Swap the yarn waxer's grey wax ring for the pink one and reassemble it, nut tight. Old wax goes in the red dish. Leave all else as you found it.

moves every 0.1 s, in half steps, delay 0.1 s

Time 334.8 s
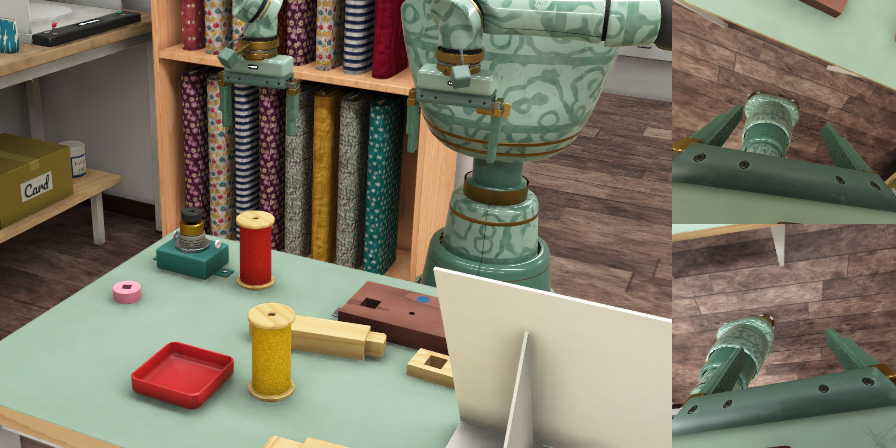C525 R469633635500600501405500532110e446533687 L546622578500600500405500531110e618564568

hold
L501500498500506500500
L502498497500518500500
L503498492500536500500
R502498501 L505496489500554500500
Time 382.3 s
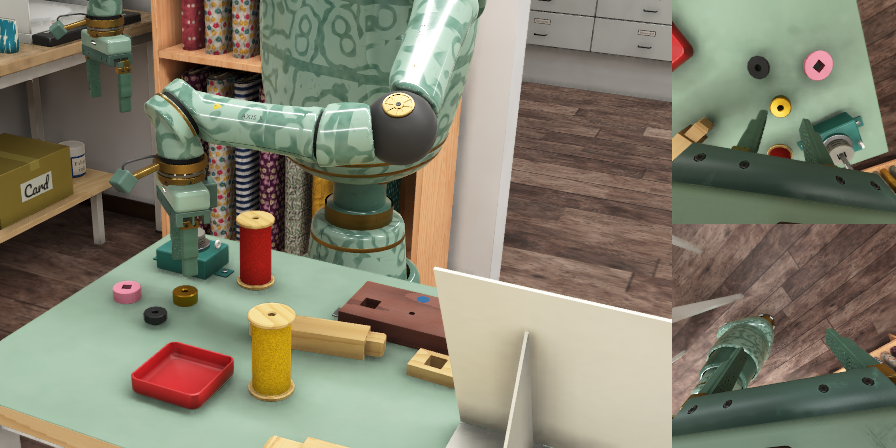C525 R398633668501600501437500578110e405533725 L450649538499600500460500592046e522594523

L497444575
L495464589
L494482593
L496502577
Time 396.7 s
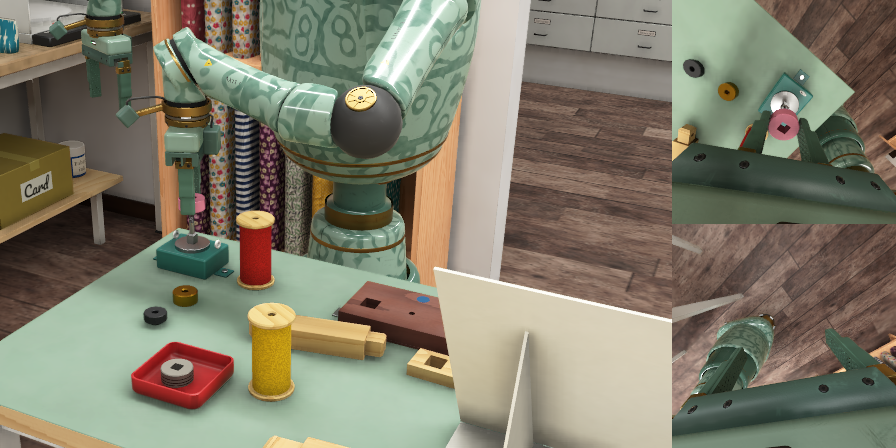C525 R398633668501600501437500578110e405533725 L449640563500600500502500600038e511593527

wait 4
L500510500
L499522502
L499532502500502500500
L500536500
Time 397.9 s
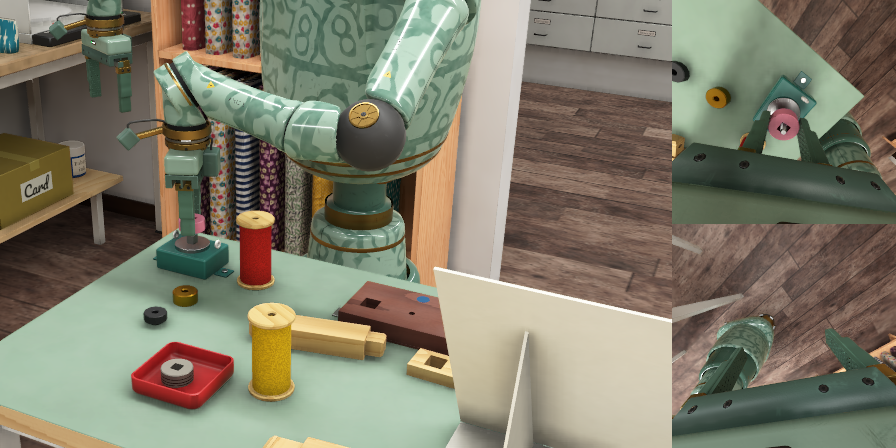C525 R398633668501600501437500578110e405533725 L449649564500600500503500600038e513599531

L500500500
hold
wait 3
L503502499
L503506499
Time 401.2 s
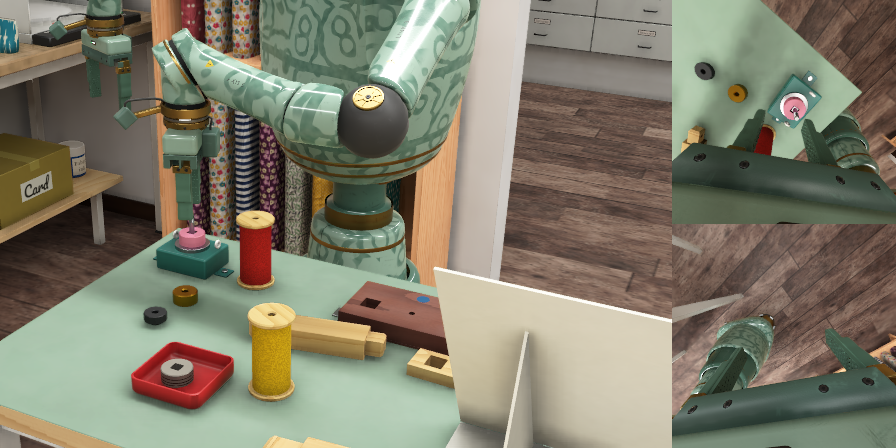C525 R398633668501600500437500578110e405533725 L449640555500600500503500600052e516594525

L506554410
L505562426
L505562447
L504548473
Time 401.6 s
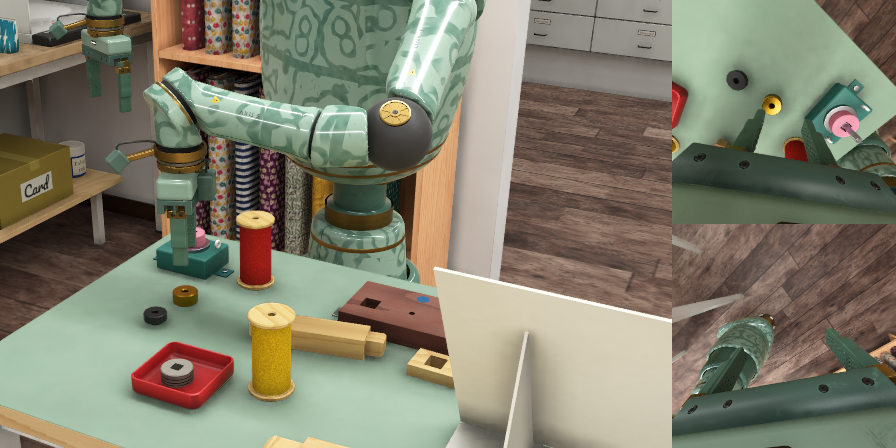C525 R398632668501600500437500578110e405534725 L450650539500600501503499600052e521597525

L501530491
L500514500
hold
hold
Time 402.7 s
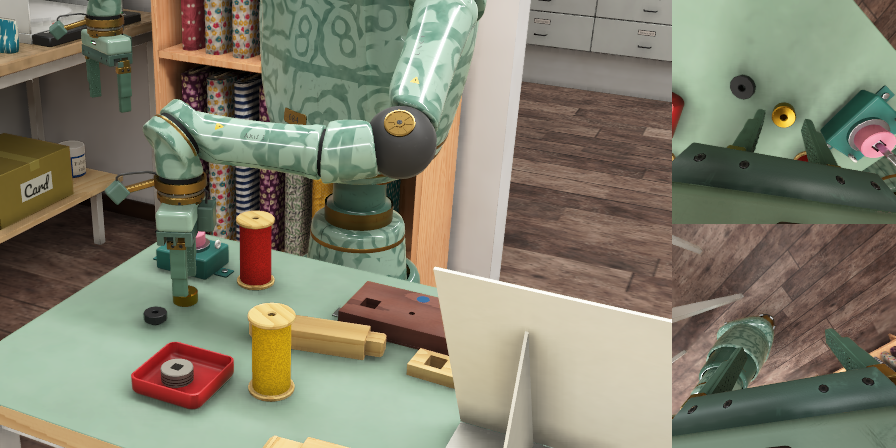C525 R398633668501600501437500578110e405533725 L450658535500600500503500600052e523600527

L500526500
L500516500
hold
hold
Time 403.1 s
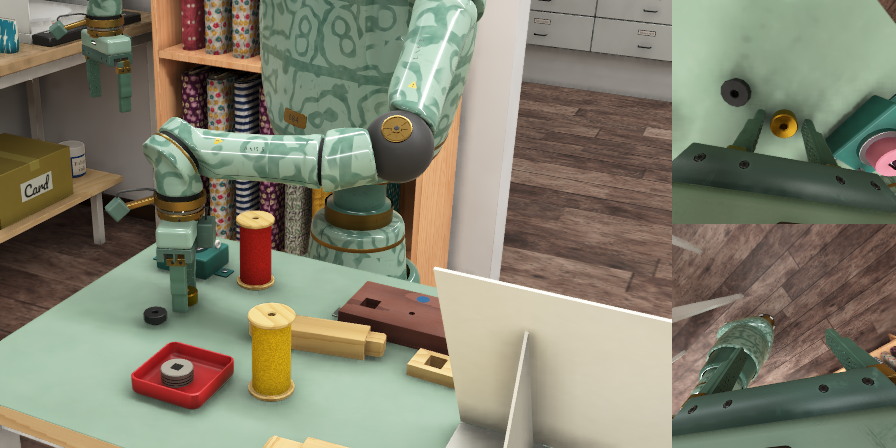C525 R398633668501600501437500578110e405534725 L450664535500600500503500600052e522602529

L502498501500500500479
hold
hold
hold
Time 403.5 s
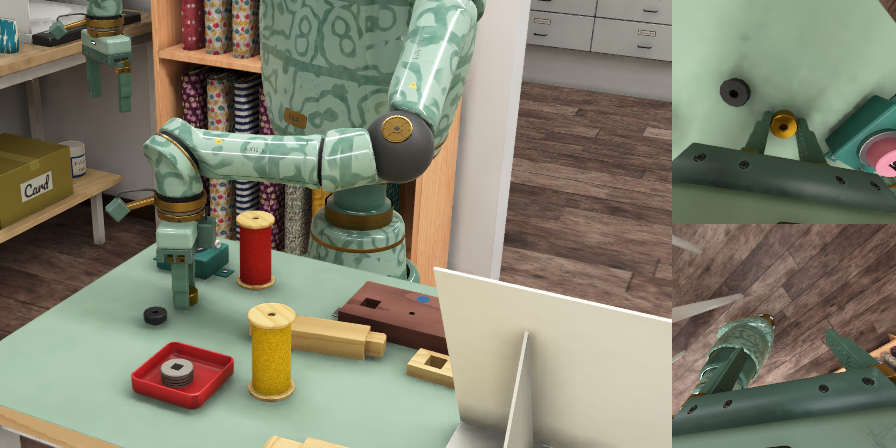C525 R398633668501600501437500578110e405533725 L450664535500600500503500600034e522602529

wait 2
L500488500
L500476500500498500500
L499458502500492500500
L501446506500484500500
L501432516500476500500
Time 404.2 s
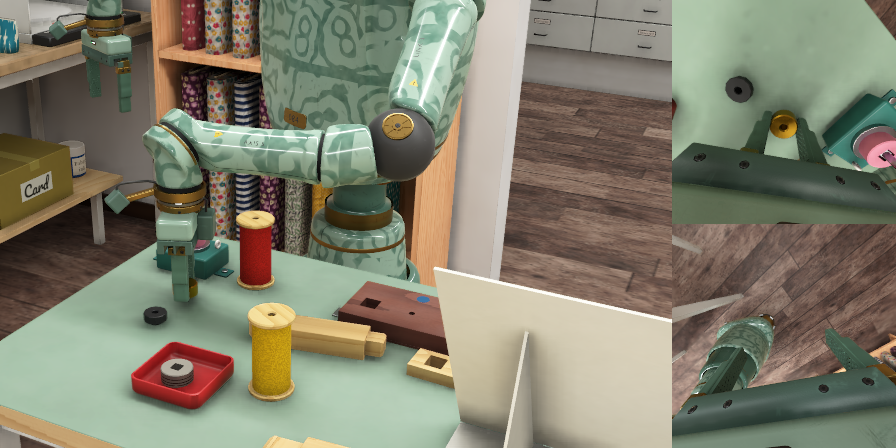C525 R398633668501600501437500578110e405533725 L450658535500600500499500600034e522599527

L501426527500468500500
L499430540500464500500
L499440555501464498500
L497450568501464498500e471482500
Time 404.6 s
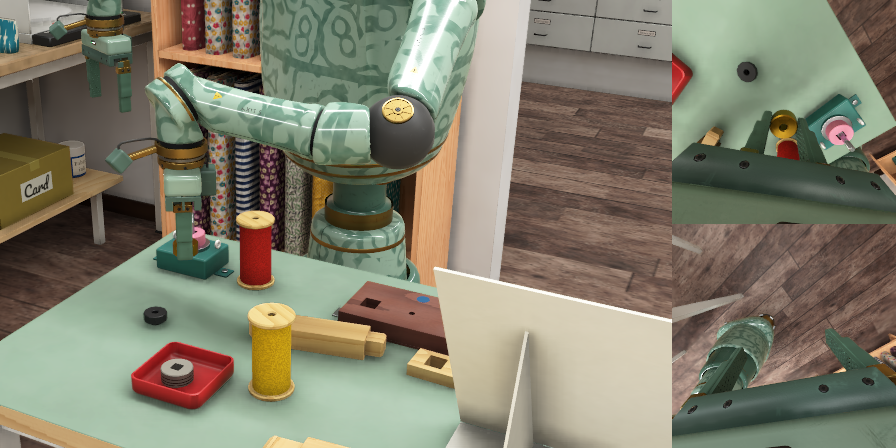C525 R398633668501600501437500578110e405533725 L450645540499600499479500598034e521595524

L497462575501464498500
L497474575500464500500
L499486569500466500500
L498498552502468501500
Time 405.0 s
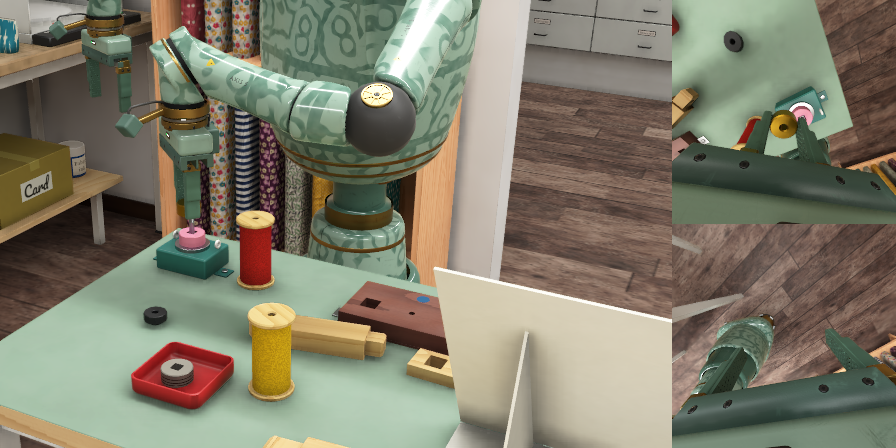C525 R398633668501600501437500578110e405533725 L449637555500600499455501589034e514591524

L500512536503472499500
L499518519501482498500
L500516507500492500500
L502508501
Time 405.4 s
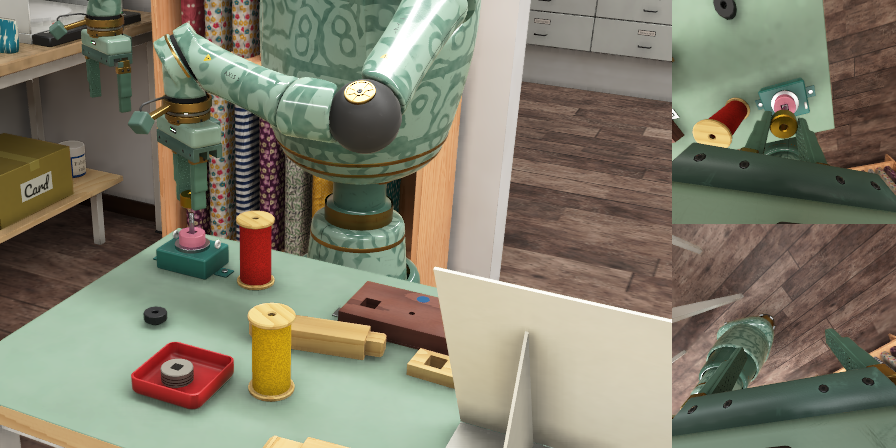C525 R398633668501600501437500578110e405533725 L449639563501600500438500578034e511592526

hold
L500500500
hold
hold
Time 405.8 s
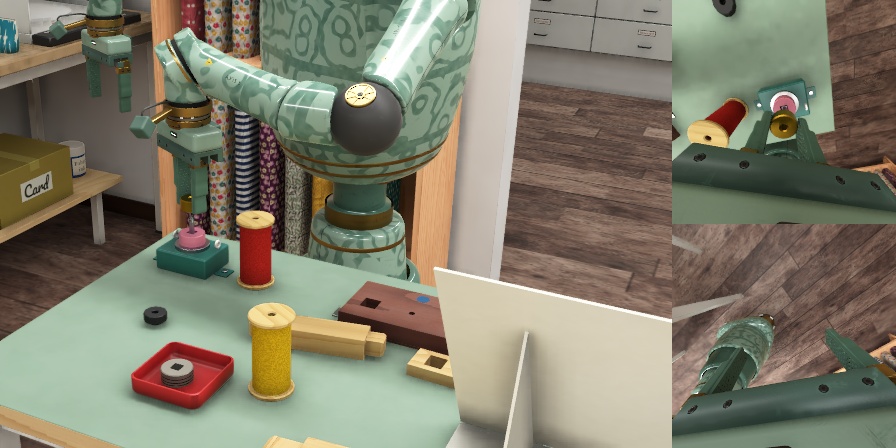C525 R398632668501600501437500578110e405533725 L449640563500600500438500578034e511592526

hold
hold
L500504500
L499510502
L499516502
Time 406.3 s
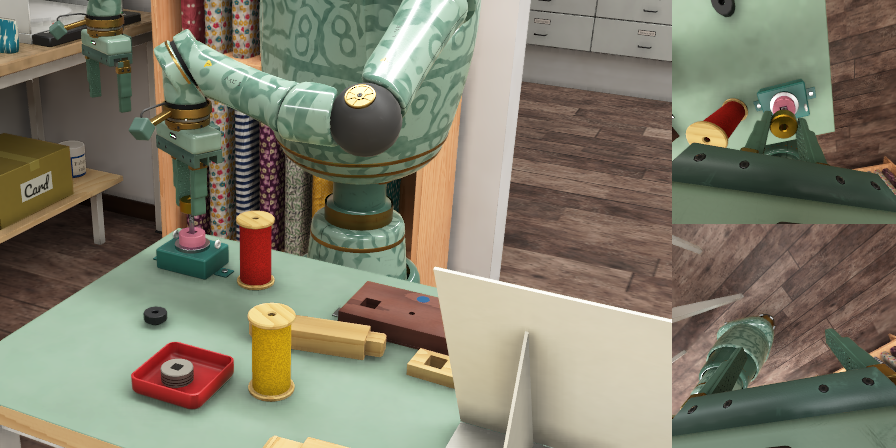C525 R398633668501600501437500578110e405533725 L449641563500600500438500578034e511593527

L500518500
L500526500
L500532500e509526516
L500528500
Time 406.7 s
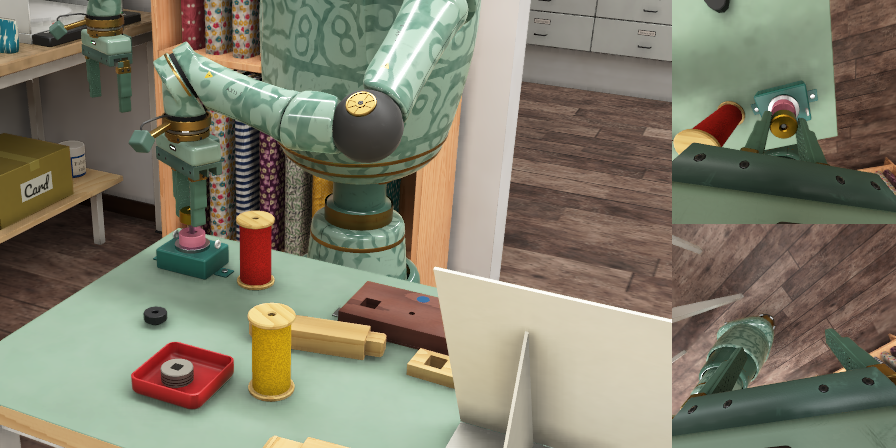C525 R398633668501600501437500578110e405533725 L449647563500600500438500578034e512597529

L502520501
L502510501
hold
hold
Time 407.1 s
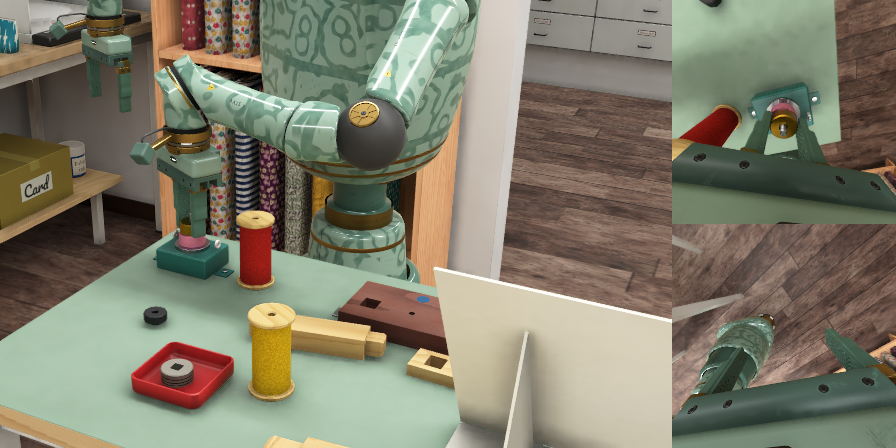C525 R398633668501600501437500578110e405533725 L449650563500600500438500578034e513599530

L500498500
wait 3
L502500501500500500511
hold
hold
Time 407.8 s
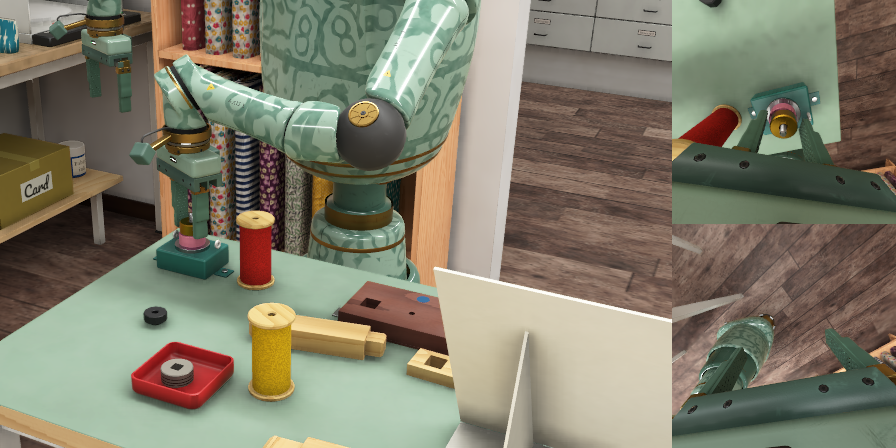C525 R398633668501600501437500578110e405533725 L449650564500600500438500578045e513598530

hold
L500494500
L500482500
L501466498500498500504
L502446497
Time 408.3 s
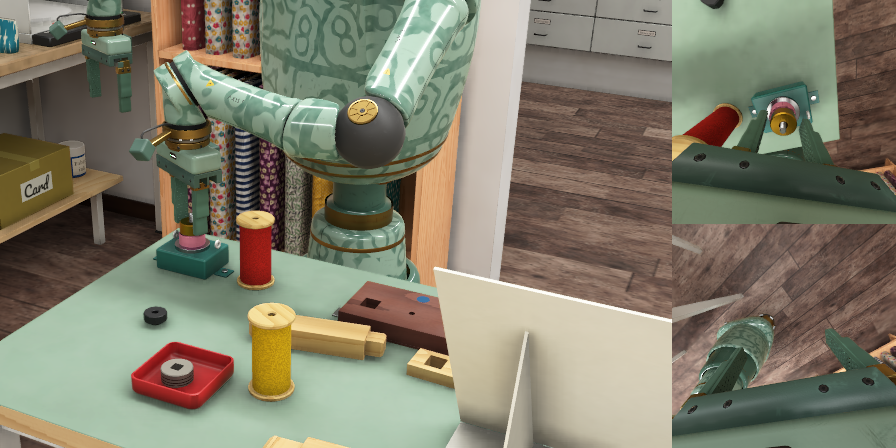C525 R398633668501600501437500578110e405533725 L449647564500600500438500578047e513598530

L500436493500492500500
L497444483500484500500
L496464471500474500500
L496484453500466500500e510486485
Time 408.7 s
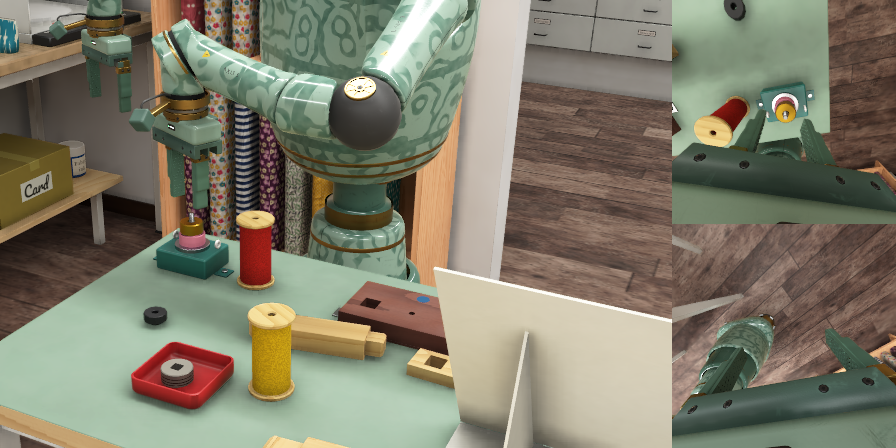C525 R398633668501600500437500578110e405533725 L448636561500600500432500573049e511590525

L492500441500462500500e517496490
L491516431500462500500e520504492
L490526426500462500500e521506495
L492532427500462500500e518508498
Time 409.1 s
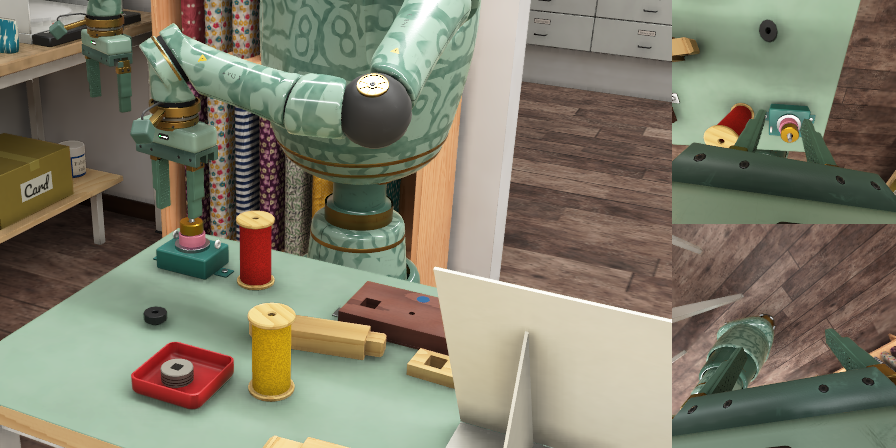C525 R398633668501600500437500578110e405533725 L447637548500600500415500552049e514588522

L492532424500462500500e514508500
L490534426499462502500
L490534426497462501500
L490538430497462501500
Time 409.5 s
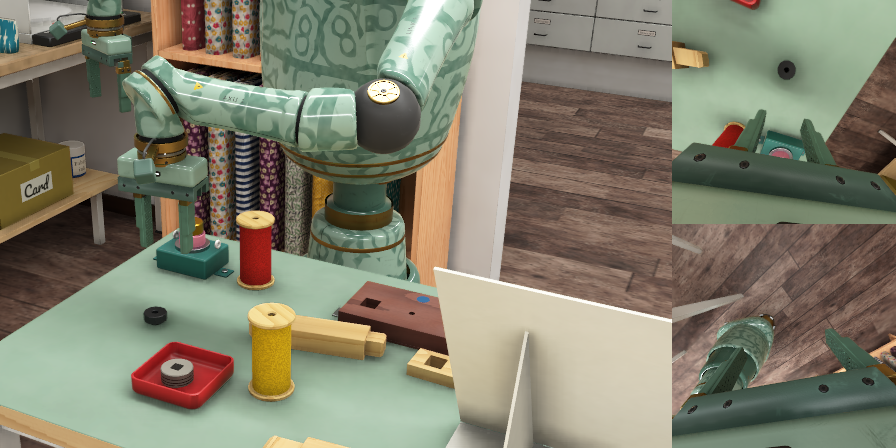C525 R398633668501600500437500578110e405533725 L444645530500600500403500523049e517590522

L491542438499464502500
L494546455499470502500
L496544471499478502500
L497538486
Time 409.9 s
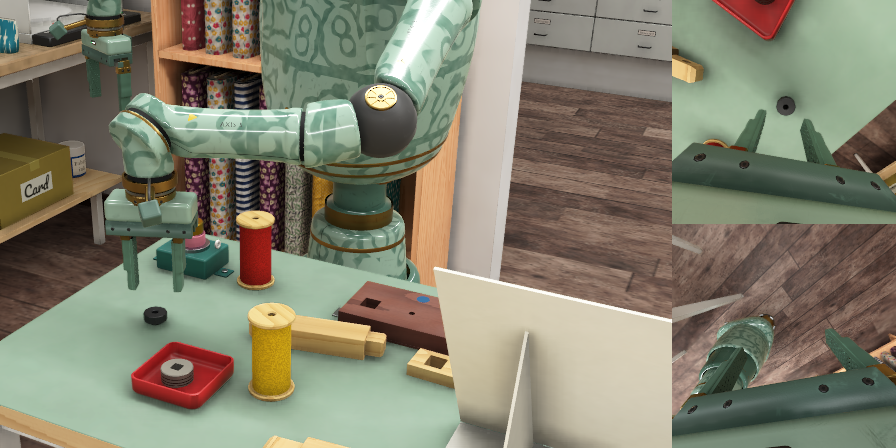C525 R398633668501600501437500578110e405533725 L443654520500600500400500501049e515593524

L499526497
L500510500500500500500
L502502501
hold
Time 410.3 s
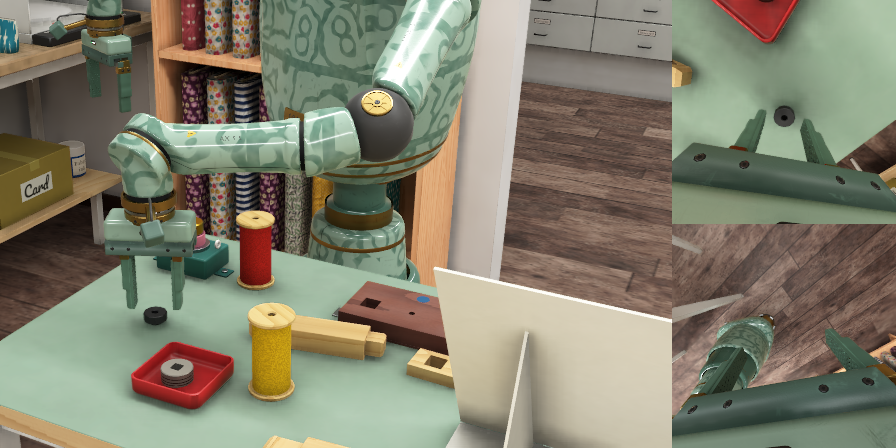C525 R398633668501600501437500578110e405533725 L443658520500600500400500500049e515594526

hold
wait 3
L499510502
L499520502
L499526502
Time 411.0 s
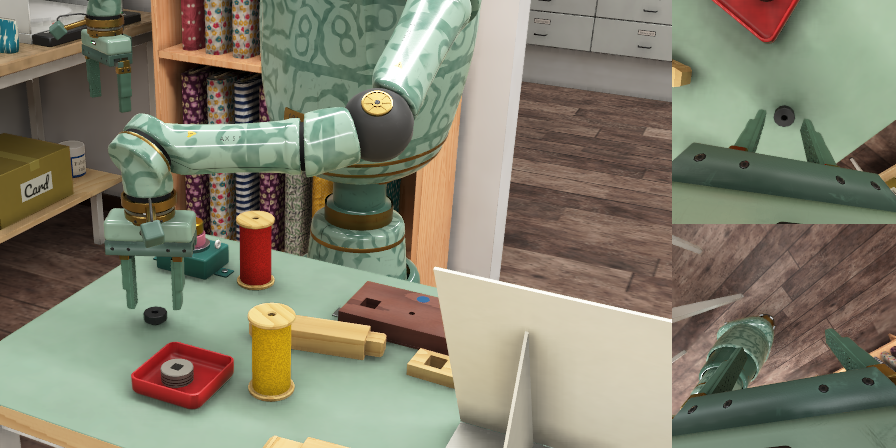C525 R398633668501600501437500578110e405533725 L443659520500600500400500500049e514595526

L500522500
L500512500
L501504498
hold
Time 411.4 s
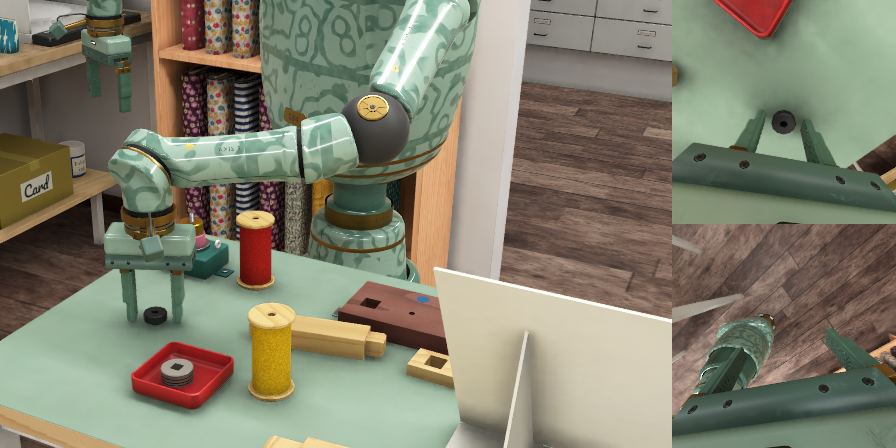C525 R398633668501600501437500578110e405533725 L443663520500600500400500500049e514596527

L500498500499500502460
L500498500499500502460
L502500501500500500460
L502500501500500500490
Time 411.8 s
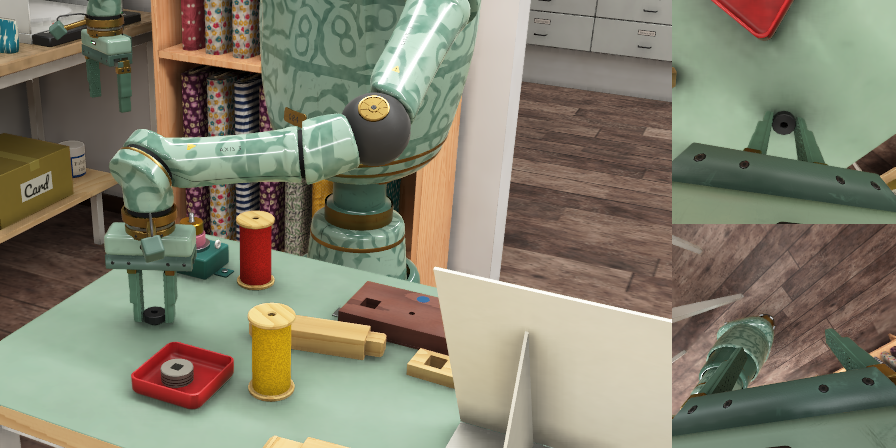C525 R398633668501600501437500578110e405533725 L443663520500600500400500500029e514596527

L500500500500500500490
L500500500500500500490
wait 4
L502486501
L501472506
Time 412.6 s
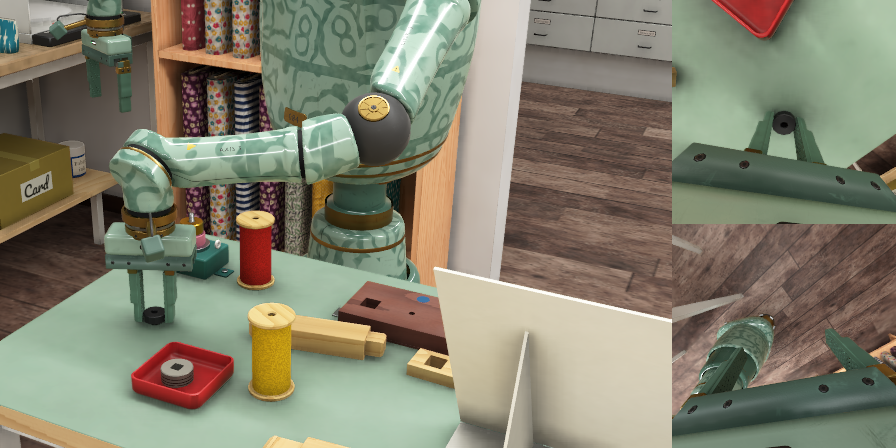C525 R398633668501600501437500578110e405533725 L443663520500600500400500500029e514596527

L503450524
L508436549
L512434574
L514440589501500498500
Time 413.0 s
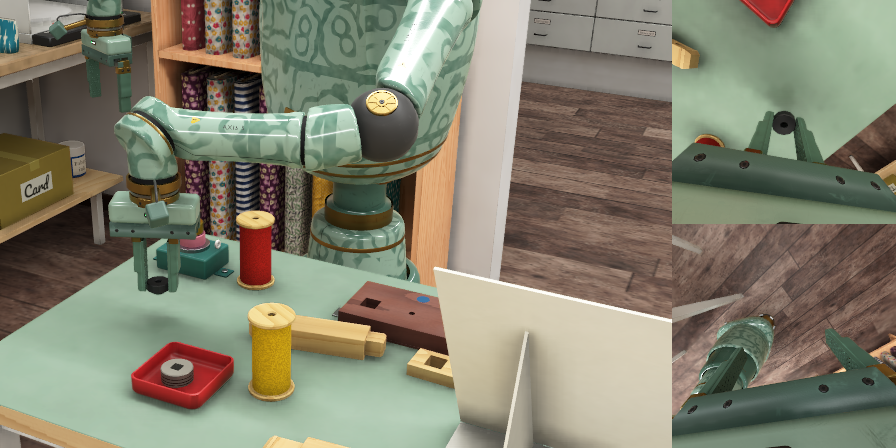C525 R398633668501600501437500578110e405533725 L444652527499600499400499500029e516593525

L515446598
L515448602
L515452602
L514456599
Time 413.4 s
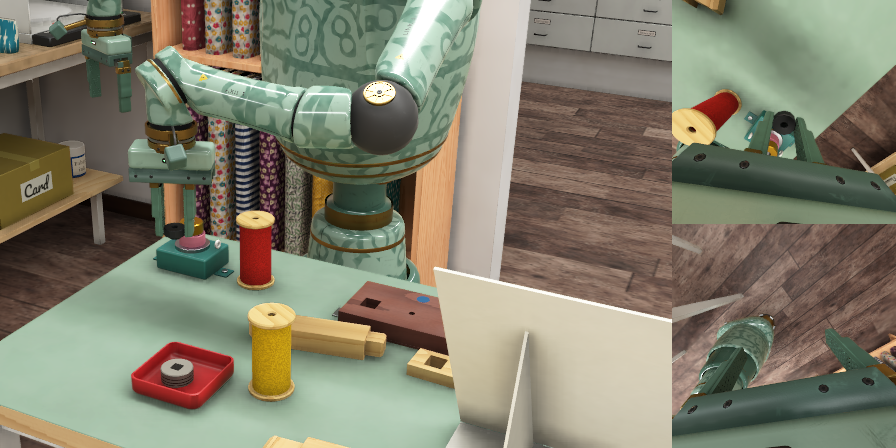C525 R398633668501600501437500578110e405533725 L446641547499600499400499500029e516591523

L513474584
L511494566
L506512538
L502518518e498520513
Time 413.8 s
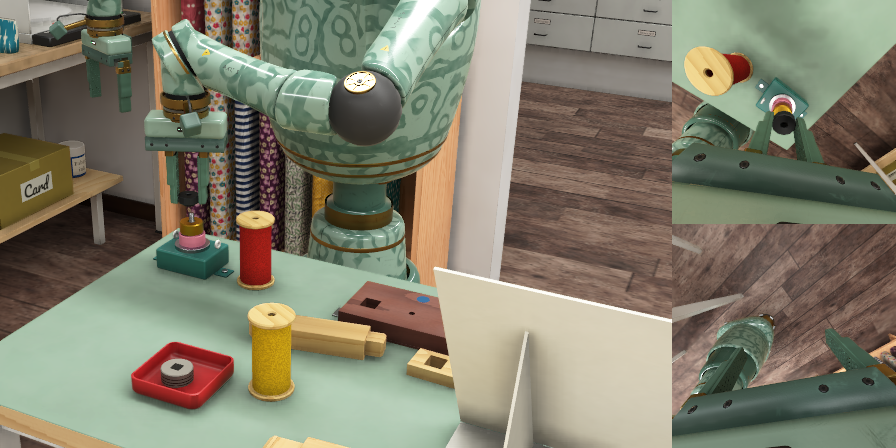C525 R398633668501600501437500578110e405533725 L449637563500600500400500500029e510589524

L501514506
hold
hold
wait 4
L501504498
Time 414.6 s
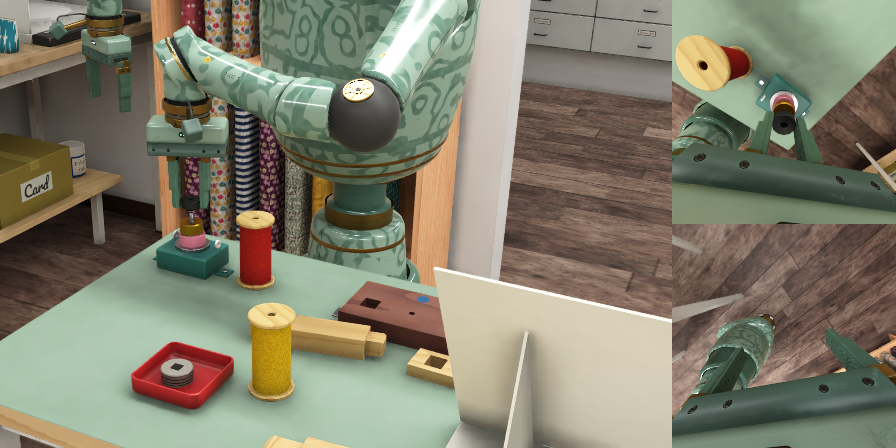C525 R398633668501600501437500578110e405533725 L449639564500600500400500500029e511591526

L501510498
L501514498
L502514501
L500514500
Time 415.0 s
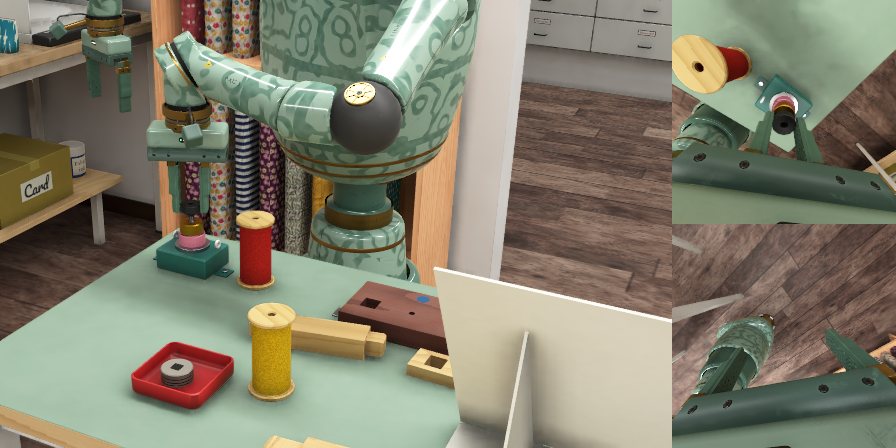C525 R398633668501600500437500578110e405533725 L449642563500600500400500500029e511592526

L500514500
hold
hold
hold
L501504498500528500500
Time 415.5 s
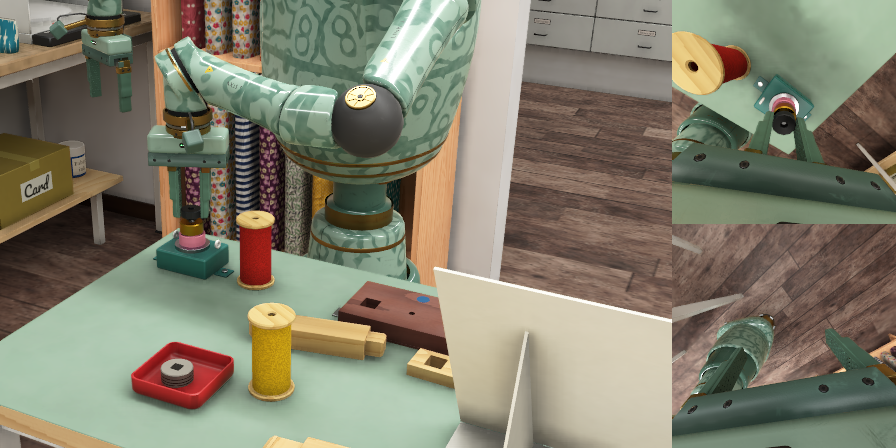C525 R398632668501600500437500578110e405533725 L449643564500600500400500500029e512593527

L501504498500558500500
L501504498500586500500e503512507
L501504498500604500500
L501504498500614500500
